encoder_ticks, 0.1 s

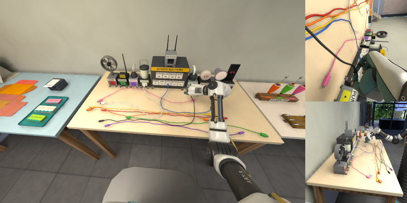R joints 38 14 85 52 -78 -101, 661 -221 80, 73 0 -68, 0 100 0, 2, tips 18 34 107, 18 57 109, 6 45 62, -11 43 55, -22 42 50. Torso joints 333. Base. Camera 95 2 582, 67 6 -74, 8 -100 -1
2485,2206,3015,2641,1160,896,2,18,34,107,18,57,109,6,45,62,-11,43,55,-22,42,50,333,0,0,2048

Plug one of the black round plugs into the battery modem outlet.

2487,2200,3011,2634,1160,897,0,19,45,101,20,46,102,6,45,62,-10,43,55,-21,41,51,333,5,8,2048
